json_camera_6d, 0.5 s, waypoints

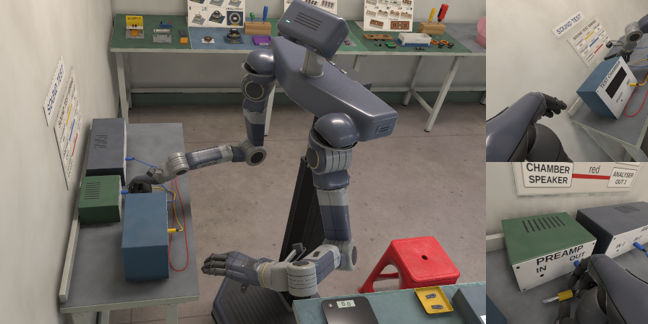R -404 148 1615, -35 91 23, -80 -42 42, 12, tips 17 28 106, 18 67 108, 6 44 74, -10 40 66, -21 39 60. L -43 302 1132, -47 56 68, 77 64 1, 96, tips 15 12 123, 21 -106 124, 4 -106 125, -13 -107 122, -28 -104 102. Base. Camera 1198, 9 -78 -62
{"right": {"position": [-0.404, 0.148, 1.615], "rotation": [-0.476, 0.038, -0.879, -0.805, -0.421, 0.418], "gripper": 0.012, "thumb": [0.017, 0.028, 0.106], "index": [0.018, 0.067, 0.108], "middle": [0.006, 0.044, 0.074], "ring": [-0.010, 0.040, 0.066], "little": [-0.021, 0.039, 0.060]}, "left": {"position": [-0.043, 0.302, 1.132], "rotation": [0.429, -0.533, 0.729, 0.770, 0.638, 0.013], "gripper": 0.096, "thumb": [0.015, 0.012, 0.123], "index": [0.021, -0.106, 0.124], "middle": [0.004, -0.106, 0.125], "ring": [-0.013, -0.107, 0.122], "little": [-0.028, -0.104, 0.102]}, "base": [0.000, 0.000, 0.000]}

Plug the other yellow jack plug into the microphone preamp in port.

{"right": {"position": [-0.410, 0.156, 1.617], "rotation": [-0.467, 0.038, -0.883, -0.811, -0.417, 0.411], "gripper": 0.012, "thumb": [0.017, 0.029, 0.106], "index": [0.018, 0.066, 0.107], "middle": [0.006, 0.044, 0.074], "ring": [-0.010, 0.040, 0.066], "little": [-0.021, 0.039, 0.060]}, "left": {"position": [-0.043, 0.302, 1.132], "rotation": [0.429, -0.533, 0.729, 0.770, 0.638, 0.013], "gripper": 0.096, "thumb": [0.015, 0.012, 0.123], "index": [0.021, -0.106, 0.124], "middle": [0.004, -0.106, 0.125], "ring": [-0.013, -0.107, 0.122], "little": [-0.028, -0.104, 0.102]}, "base": [0.000, 0.000, 0.000]}
